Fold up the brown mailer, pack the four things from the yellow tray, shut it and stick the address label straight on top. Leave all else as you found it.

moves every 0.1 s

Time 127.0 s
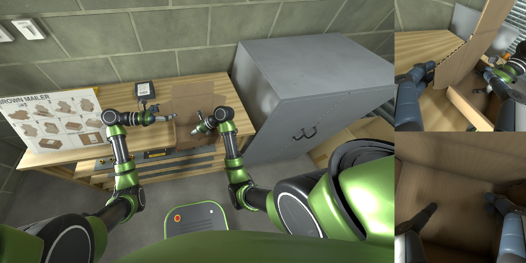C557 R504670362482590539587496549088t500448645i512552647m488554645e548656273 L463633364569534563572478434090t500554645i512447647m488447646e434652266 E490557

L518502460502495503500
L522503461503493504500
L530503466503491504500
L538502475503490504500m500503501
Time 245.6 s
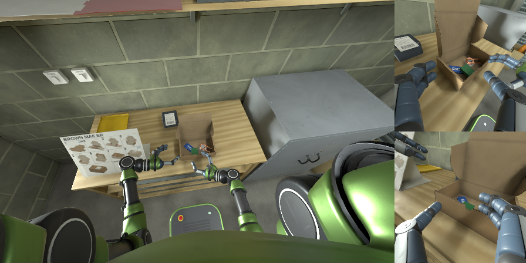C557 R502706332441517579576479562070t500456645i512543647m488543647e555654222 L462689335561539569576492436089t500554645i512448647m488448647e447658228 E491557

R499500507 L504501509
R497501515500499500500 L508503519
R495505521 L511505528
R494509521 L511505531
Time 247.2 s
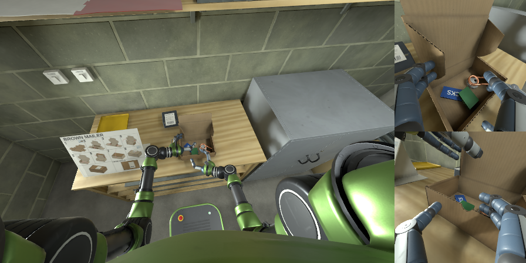C557 R500713340440517578575478562070t500456645i512543647m488544647e555657233 L486692358551538577584494447090t500554645i512446647m488448647e444659240 E491557

Rm500499500 L532497523499490497500
L528498528499490497500
Rm500498500 L522499533499491497500i500502500
L517499534499491497500
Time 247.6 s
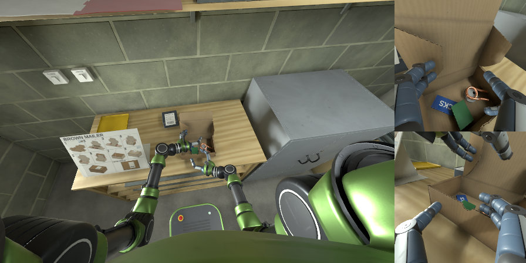C557 R500713340440517578575478562071t500456645i512543647m488544647e555657232 L494692367543538582590491456090t500554645i512446646m488448647e445658243 E491557

L510499529i500502500
L505499520i500502500
Rm500497500 L502499511
L500499505
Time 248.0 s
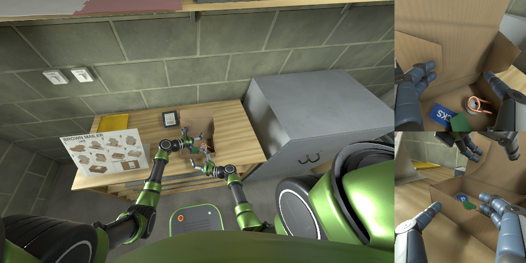C557 R500713340440517578575478562071t500456645i512543647m488544647e555657232 L496692374541538583591490460089t500554645i512448646m488448647e446657249 E491557

hold
Rm500496499
Li500500501
L500499497
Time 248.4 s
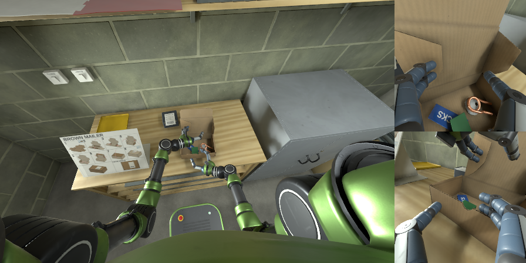C557 R500713340440517578575478562070t500456645i512543647m488543646e555657232 L495691374541538583591490460089t500554645i512448647m488448647e446657250 E491557

Rm500497500 L496499481501503501500
L491499464501507502500
L486500454501509503500i500499500
Rm500498501 L482500451501510503500
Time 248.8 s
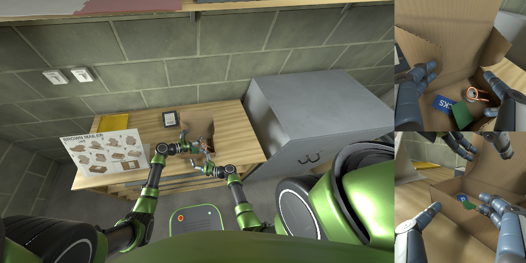C557 R500713340440517578575478562070t500456645i512543647m488543646e555657232 L493691364545538581589492455089t500554645i512448647m488448647e444658243 E491557

L476501448501510503500
L472502446501510502500i500499500
L477502458
L487501474
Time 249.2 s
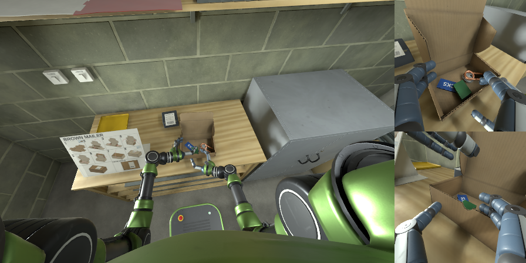C557 R500713340440517578575478562070t500456645i512543647m488544647e555657233 L485692349551538577584494447090t500554645i512447647m488448647e444659231 E491557

hold
hold
L500500499
hold
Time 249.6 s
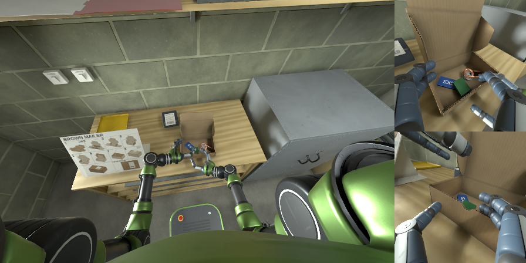C557 R500713340440517578575478562070t500456645i512543647m488543647e555657232 L484692348552538576584494446090t500554645i512447647m488448647e444658229 E491557

hold
Rm500496500
L499500499
hold
hold
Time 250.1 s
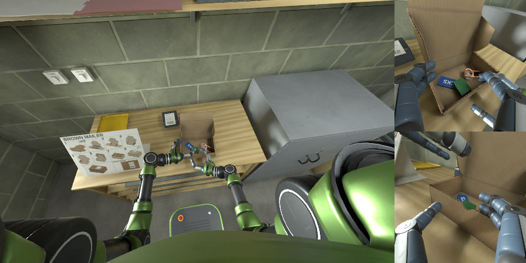C557 R500713340440517578575478562070t500456645i512543647m488543647e555657233 L484692348552538576584494446090t500554645i512447647m488448647e444658229 E491557

hold
R500497497 L502484503502503503500t500498500i500503499m500502500
R500491498 L504469508503505506500t500495500i500502500m500503500
R500484501495502501500 L506455512505507508500t500498500m500502500
R501480506490503500500 L507451514505507508500i500501500
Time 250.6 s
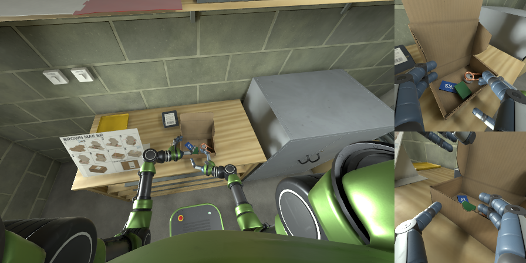C557 R500711339440518578575479562069t500456645i512543647m488540647e555656231 L485685350553539575582500442085t500551645i512449647m488450647e444659231 E491557

R500482510485504499500m500502500 L509450515505507508500
R500486513482505498500 L510451517505507508500
R500490515480506498500m500503500 L511452520505508508500
R500493517479507498500 L513454522505508509500
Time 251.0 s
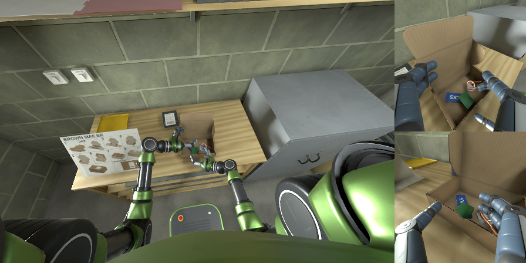C557 R500707343445533577578489561070t500456645i512543647m488542647e555656231 L488670355556540573577510437085t500551645i512450647m488450647e444658240 E491557

R500495518479507498500 L516456525504509509500
R500498519479508498500 L518458527504509509500
R500502520480508498500 L520461529503509508500
R500506522480509498500 L522464531503508508500
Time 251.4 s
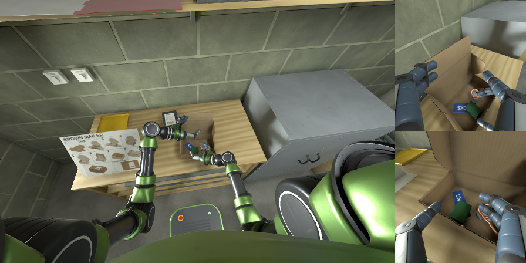C557 R501706349452551571583501556070t500456645i512543647m488543647e555657236 L493657363559542569569520430085t500551645i512450647m488450647e445656255 E491557

R500511524480510498500 L523468534504508508500
R501515526481511498500 L523471537504508508500
R501519527481511498500 L523475540503508509500
R500521526482511498500 L522479542502510510500
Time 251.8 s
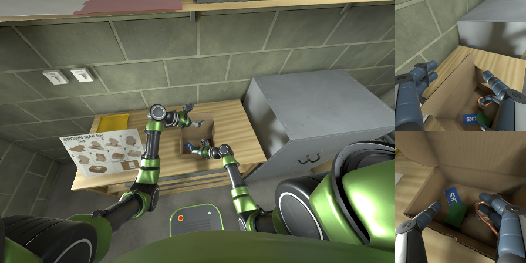C557 R501711357460566563589510545070t500456645i512543647m488543647e554658246 L501647375561545566560528425085t500551645i512450647m488450647e448651272 E491557

R500523519487508498500 L521485544501512512500
R500523511 L518490544499514513500
R500522503 L515494543497516514500
R500518500 L512496538496516514500
